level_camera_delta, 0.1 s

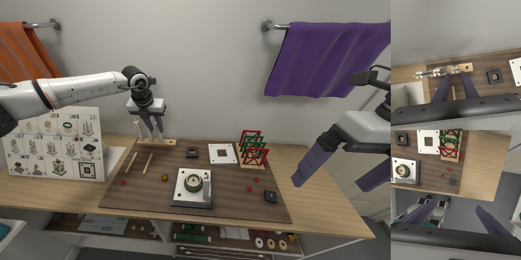R 294 278 156, 0 100 0, 100 0 -8, 128. L -177 399 481, 2 97 25, 100 0 -8, 35. Base. Head 4 40. Camera 1376, 0 64 77, 100 0 0

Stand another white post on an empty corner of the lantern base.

L502525519500501500500 E500500
